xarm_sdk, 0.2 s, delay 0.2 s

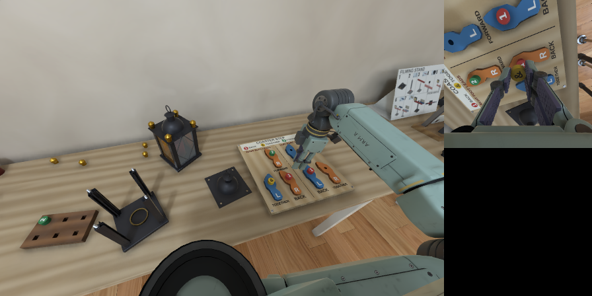R 517 -401 124, 0 2 -100, -94 35 0, 24. Base. Camera 234 -22 571, 68 -19 -71, -27 -96 0
arm.set_servo_cartesian([517.5, -400.9, 124.3, 179.8, 0.9, -110.4])
arm.set_gripper_position(167)
base.move(0.0, 0.0, 0.0)

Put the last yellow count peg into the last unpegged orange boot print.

arm.set_servo_cartesian([515.3, -525.3, 97.5, 179.9, 0.0, -118.6])
arm.set_gripper_position(100)
